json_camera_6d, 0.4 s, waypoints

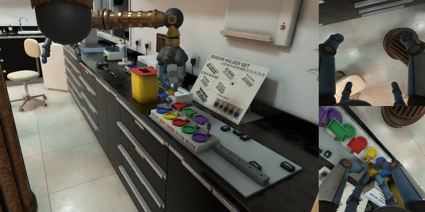R 55 -89 1030, 0 91 41, -49 -35 79, 30, tips 0 -25 177, 21 -2 177, 0 25 177, -20 -1 177. L -494 -253 1179, -4 92 39, 89 20 -40, 195, tips 0 110 179, 110 0 179, 0 -110 179, -110 0 179. Base. Camera 506, 4 -92 -39
{"right": {"position": [0.055, -0.089, 1.030], "rotation": [-0.870, 0.199, -0.452, -0.493, -0.355, 0.794], "gripper": 0.030, "thumb": [0.000, -0.025, 0.177], "index": [0.021, -0.002, 0.177], "middle": [0.000, 0.025, 0.177], "ring": [-0.020, -0.001, 0.177]}, "left": {"position": [-0.494, -0.253, 1.179], "rotation": [0.445, -0.332, 0.832, 0.895, 0.203, -0.398], "gripper": 0.195, "thumb": [0.000, 0.110, 0.179], "index": [0.110, 0.000, 0.179], "middle": [0.000, -0.110, 0.179], "ring": [-0.110, 0.000, 0.179]}, "base": [0.000, 0.000, 0.000]}

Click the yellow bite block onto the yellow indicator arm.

{"right": {"position": [0.053, -0.075, 1.028], "rotation": [-0.866, 0.199, -0.459, -0.500, -0.357, 0.789], "gripper": 0.016, "thumb": [0.000, -0.017, 0.173], "index": [0.005, 0.000, 0.168], "middle": [0.000, 0.009, 0.169], "ring": [-0.004, 0.000, 0.168]}, "left": {"position": [-0.495, -0.253, 1.179], "rotation": [0.445, -0.333, 0.831, 0.895, 0.203, -0.398], "gripper": 0.195, "thumb": [0.000, 0.110, 0.179], "index": [0.110, 0.000, 0.179], "middle": [0.000, -0.110, 0.179], "ring": [-0.110, 0.000, 0.179]}, "base": [0.001, 0.000, 0.001]}
